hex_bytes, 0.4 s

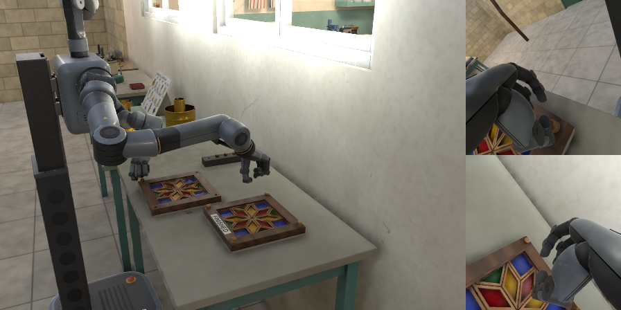R 59 591 1266, 0 100 1, 69 0 72, 11, tips 17 27 108, 26 65 109, 6 44 75, -13 40 67. L -367 674 1472, -2 99 -11, 18 11 98, 11, tips 17 -27 107, 26 -65 109, 6 -44 74, -13 -40 66. Base. Camera 1547, -1 37 93, 100 2 0

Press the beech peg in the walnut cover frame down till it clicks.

800800800800800800E368008008008008008008008008008008008007FD8358F4800800800E377FE7F980D80080080080080780D800800800800800800
